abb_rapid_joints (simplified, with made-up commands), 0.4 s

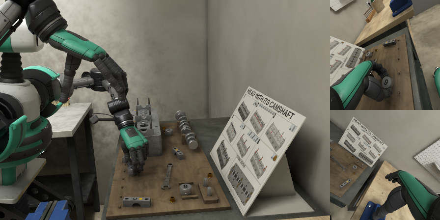R joints 137 84 -72 122 -80 106 -141, 351 -318 1214, 1 0 -100, 100 1 1, 96, tips 15 -12 123, 21 106 124, 4 106 125, -13 107 122, -28 104 102. L joints 101 53 -101 130 69 -47 24, 394 30 888, 1 0 -100, -51 86 0, 35, tips 15 -21 125, 23 -71 125, 7 -71 125, -10 -40 66, -21 -39 60. Torso joints 217. Base. Camera 465 -941 1341, 5 97 -26, 100 -6 -5
T_ROB_R: MoveAbsJ [136.7,84.3,-71.6,122.1,-79.5,105.7,-141.3], v10, fine, tool0;
T_ROB_R: g_MoveTo 96.0;
T_ROB_R: Set_thumb [15.0,-12.1,123.1];
T_ROB_R: Set_index [21.1,105.7,124.2];
T_ROB_R: Set_middle [4.0,106.3,125.3];
T_ROB_R: Set_ring [-12.5,106.7,121.6];
T_ROB_R: Set_little [-28.1,104.4,102.2];
T_ROB_L: MoveAbsJ [100.6,53.0,-101.1,130.2,69.4,-47.3,24.5], v10, fine, tool0;
T_ROB_L: g_MoveTo 35.0;
T_ROB_L: Set_thumb [15.0,-21.2,124.5];
T_ROB_L: Set_index [23.4,-71.3,125.5];
T_ROB_L: Set_middle [6.5,-71.1,125.0];
T_ROB_L: Set_ring [-9.8,-40.3,66.3];
T_ROB_L: Set_little [-21.0,-39.3,59.8];
Set_torso [216.8];
Set_base [0.0,0.0,0.0];

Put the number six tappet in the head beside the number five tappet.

T_ROB_R: Set_thumb [14.9,-12.0,123.1];
T_ROB_L: g_MoveTo 16.3;
T_ROB_L: Set_thumb [15.5,-26.2,123.8];
T_ROB_L: Set_index [23.5,-66.4,125.2];
T_ROB_L: Set_middle [6.0,-67.6,124.8];
T_ROB_L: Set_ring [-9.8,-40.2,65.8];
T_ROB_L: Set_little [-21.6,-39.4,59.3];
Set_base [0.2,0.0,0.0];
